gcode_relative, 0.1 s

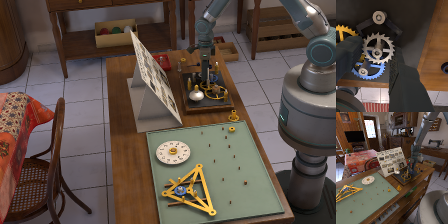R 494 -210 66, 0 1 -100, -6 -100 -1, 46. Base. Camera 555 1607 1242, 5 -79 -61, -100 -3 -5

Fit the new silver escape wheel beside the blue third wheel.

G91 G1 X0.0 Y0.0 Z0.0 A0.0 B0.0 C0.0 S35.8
